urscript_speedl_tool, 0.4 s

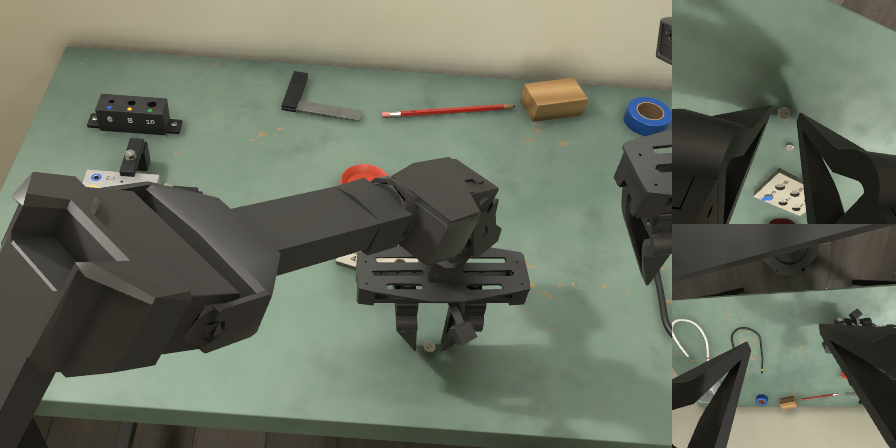R 270 422 346, 4 100 4, -99 4 -14, 66. L 123 651 427, 2 100 0, -100 2 -2, 25. Camera 667, 4 75 66, 100 -5 0

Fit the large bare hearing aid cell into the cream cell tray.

speedl(in_tool([0.000, 0.000, 0.000, 0.00, 0.00, 0.00]), a=5) # right
rq_move(0) # right
speedl(in_tool([0.000, -0.003, 0.004, -0.01, 0.01, 0.00]), a=5) # left
rq_move(157) # left
